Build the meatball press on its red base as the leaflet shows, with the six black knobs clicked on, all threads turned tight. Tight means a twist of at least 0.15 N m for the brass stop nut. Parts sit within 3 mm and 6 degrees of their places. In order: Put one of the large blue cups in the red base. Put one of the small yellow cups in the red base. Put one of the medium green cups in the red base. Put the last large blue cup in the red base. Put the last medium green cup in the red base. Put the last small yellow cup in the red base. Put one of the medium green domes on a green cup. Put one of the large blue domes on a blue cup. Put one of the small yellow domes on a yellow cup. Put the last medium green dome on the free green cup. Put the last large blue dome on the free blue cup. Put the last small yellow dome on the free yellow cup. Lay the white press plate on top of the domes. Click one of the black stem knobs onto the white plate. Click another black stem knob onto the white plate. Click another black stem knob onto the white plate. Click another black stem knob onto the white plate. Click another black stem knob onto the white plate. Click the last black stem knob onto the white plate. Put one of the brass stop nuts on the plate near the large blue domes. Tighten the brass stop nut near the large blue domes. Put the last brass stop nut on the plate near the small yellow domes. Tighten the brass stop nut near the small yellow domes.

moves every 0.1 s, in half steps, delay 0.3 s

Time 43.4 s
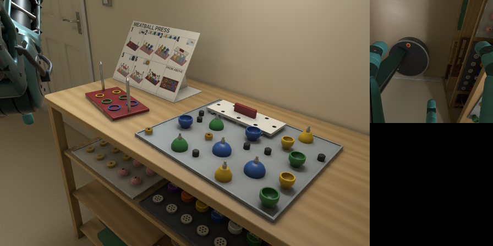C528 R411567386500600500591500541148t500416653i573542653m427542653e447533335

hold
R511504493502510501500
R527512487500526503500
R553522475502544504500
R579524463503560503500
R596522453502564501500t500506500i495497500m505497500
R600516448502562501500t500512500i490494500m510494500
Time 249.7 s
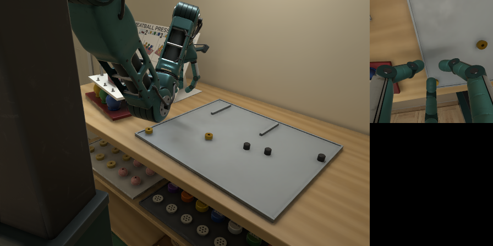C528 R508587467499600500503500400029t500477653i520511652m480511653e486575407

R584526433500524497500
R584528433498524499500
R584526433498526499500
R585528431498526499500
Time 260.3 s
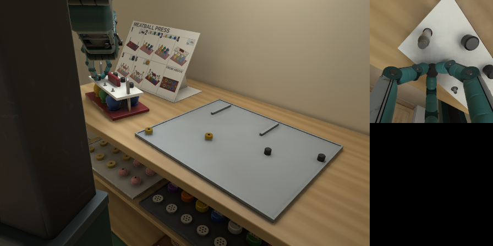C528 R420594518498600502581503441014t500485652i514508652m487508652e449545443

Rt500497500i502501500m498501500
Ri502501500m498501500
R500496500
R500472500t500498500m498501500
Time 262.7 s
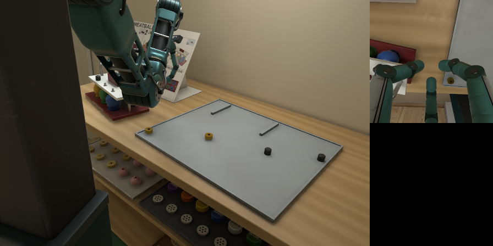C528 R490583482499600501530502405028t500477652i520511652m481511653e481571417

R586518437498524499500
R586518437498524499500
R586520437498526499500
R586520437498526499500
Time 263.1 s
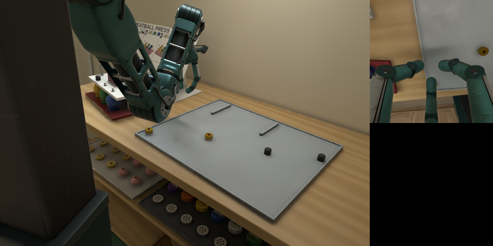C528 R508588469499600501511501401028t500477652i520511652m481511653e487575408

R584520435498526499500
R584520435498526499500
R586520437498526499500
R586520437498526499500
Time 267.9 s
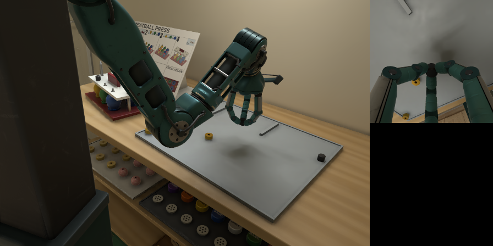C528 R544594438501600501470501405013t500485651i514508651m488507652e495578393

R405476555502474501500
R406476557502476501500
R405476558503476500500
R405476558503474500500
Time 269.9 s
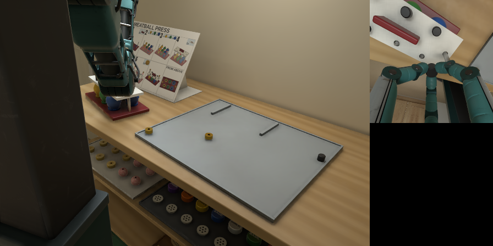C528 R444579490500600500564500423012t500485651i514508651m488507652e459566427

hold
hold
R498512499
R498522499500498497500
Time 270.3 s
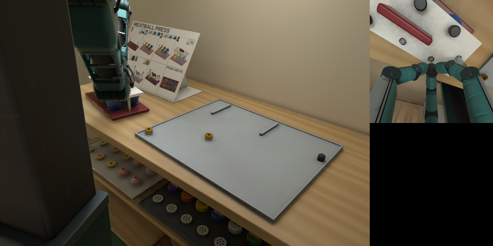C528 R441584490500600500566500425012t500485651i514508651m488507652e458567425

R498528499501498496500
R498526499
R498520499
R500514500
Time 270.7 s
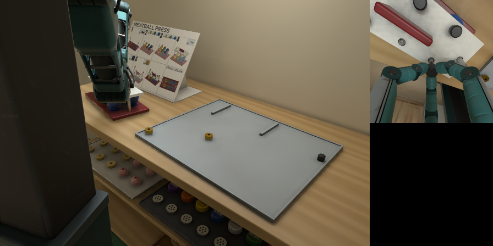C528 R441587490501600500567499426012t500485651i514508651m488507652e458569423

R500512500
R501512498
R500512500
R500510500
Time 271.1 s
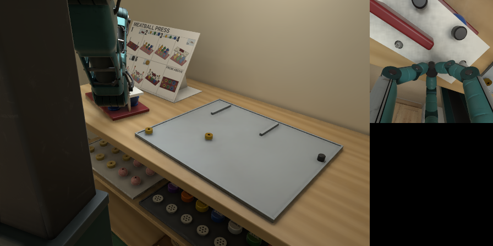C528 R441591490502600501567499426012t500485651i514508651m488507652e458570421

R500506500
hold
hold
hold
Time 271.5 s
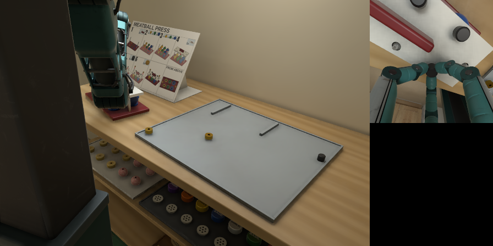C528 R441594490502600501567499426012t500485651i514508651m488507652e458571420

R500504500
R500510500
R500514500
R500518500
R500522500498500499500
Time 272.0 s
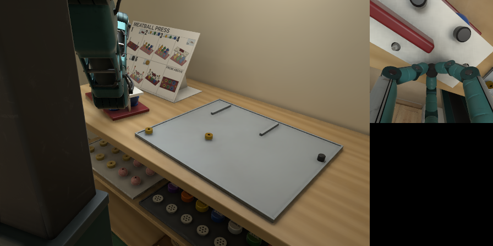C528 R441594490502600501567500426012t500486651i514508651m488507652e458571420

R500526500
hold
hold
R501512498
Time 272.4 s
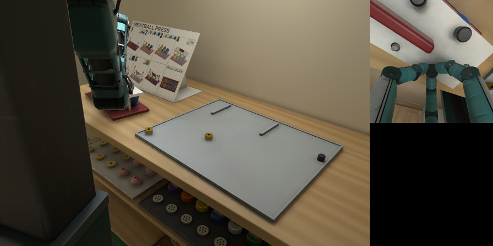C528 R441595490502600502567500426012t500486651i514508651m488507652e458571420

R501504498
R500496500
R500490500
hold
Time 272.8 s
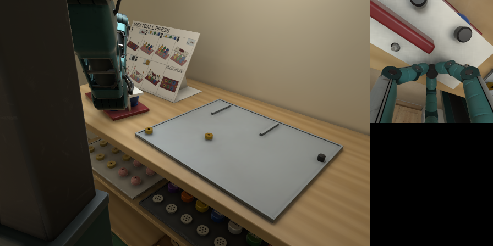C528 R441595490502600502567500426012t500486651i513508651m488507651e458571420

hold
R501496498
hold
hold
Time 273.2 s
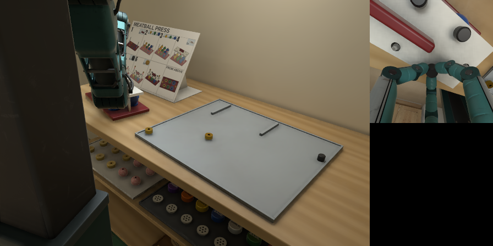C528 R441594490502600501567499426012t500486651i514508651m488507651e458571421

R500502500
R500506500t500519490i476486484m525486483
R501506498t500507497i491495496m509495496
Rt500499500i501500500m499500500
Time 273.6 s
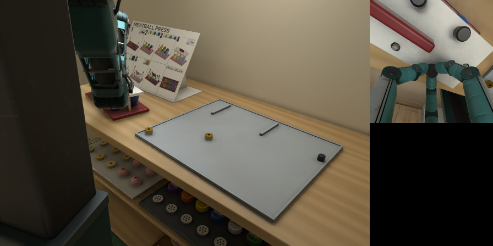C528 R441594490502600501567499426012t500486651i514508651m488507651e458571421

R500502500
Rt500499499i501501499m499500499
R500502500t500498499i501501499m499501499
Ri502501500
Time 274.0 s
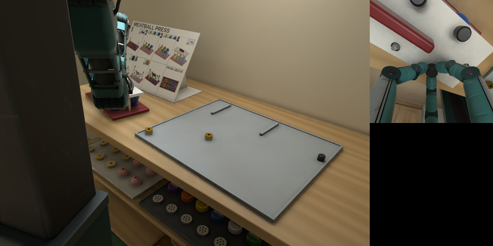C528 R441594490502600501567499426017t500484652i515509652m486508652e458571420

Rt500498500m499501500
R500496500t500499500
R500472500t500499501m497502501
R504444501500502500500t500498501i501501501
R519424503500506500500t500498501
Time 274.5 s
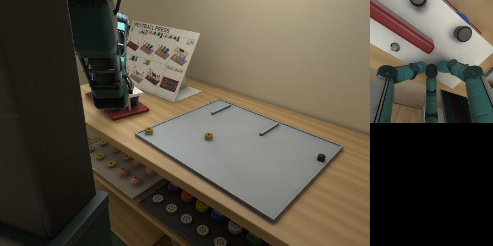C528 R441594490502600501567499426021t500481651i517510651m485509652e458571420

R539422504501512498500t500497501i502501501m498501501
R565434501503520500500m498501500
R589450495503526500500
R602472482503526500500
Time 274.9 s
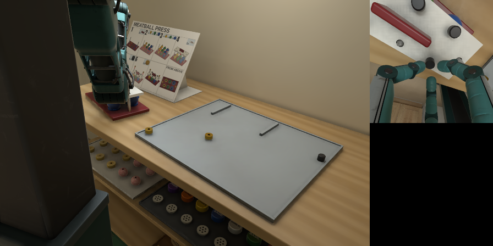C528 R444582490502600501565499424025t500479652i518510652m482510652e459566426

R607492471501526498500
R603510459501526498500
R599518456501526498500
R597526451501524498500
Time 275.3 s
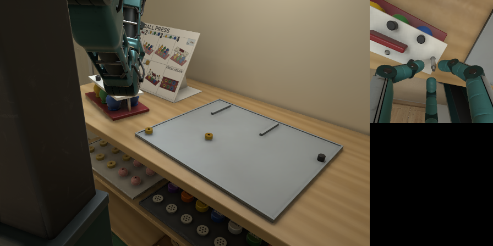C528 R462574488503600503550502413028t500478653i519511653m481511652e468566426

R597526451501524498500
R597524451501524498500
R597522451500522500500
R599520453498522499500
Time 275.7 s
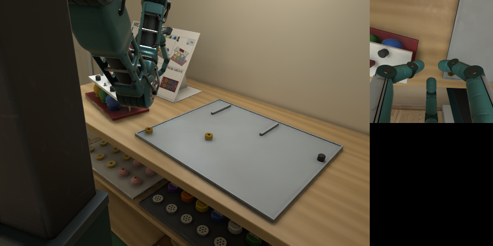C528 R484578478504600504533503406028t500477653i519511653m480511652e477572417

R600518451500524497500
R599516453500524497500
R600518451501524498500
R600518451500524497500
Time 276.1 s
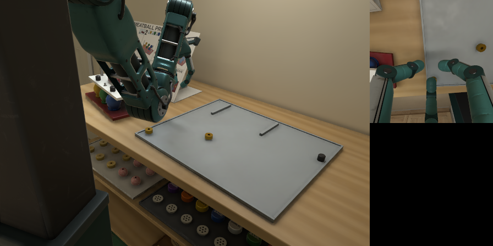C528 R504582468505600504517503401028t500477653i519511653m480511652e485575409

R598518450498524499500
R597516451498522499500
R597518451501522498500
R597518451500524497500
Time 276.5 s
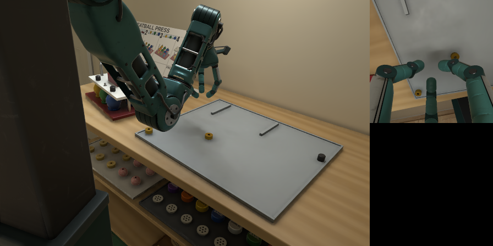C528 R526586458506600503499503400028t500478653i519511653m480511652e492575402

R598518450500524497500
R598520450500522497500
R597520451500522497500
R597518451500524497500
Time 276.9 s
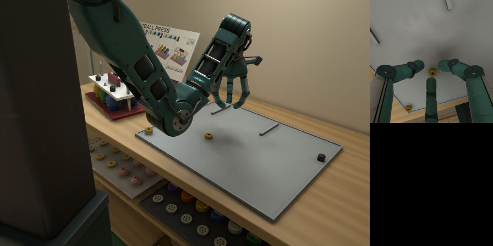C528 R546590447507600502482503402028t500477653i519511653m480511652e500574397

R598520450500524497500
R598520450500524497500
R598518450500522497500
R597518451501522496500
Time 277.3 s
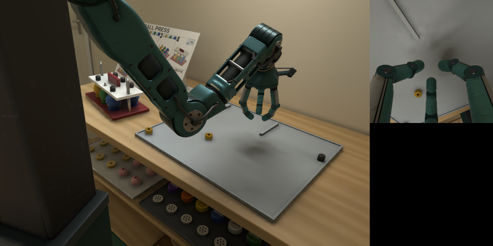C528 R567594437508600501466503406028t500477653i519511653m480511652e508571393

R597518451501524496500
R596520453501524496500
R590522456500522497500
R568526466500516497500
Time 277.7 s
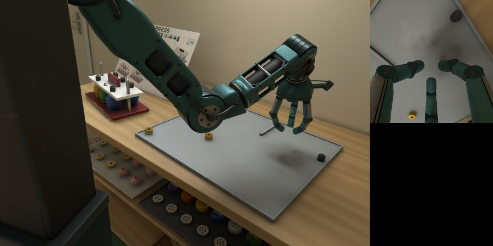C528 R588598426509600500451504413028t500477653i519511653m480511652e518565390

R542526478500510497500
R518518492
R504506498
hold
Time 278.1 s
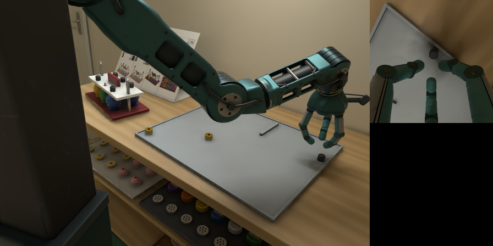C528 R605603418509600498439504421028t500477653i519511653m480511652e526557387

hold
hold
R500520503
R500538503
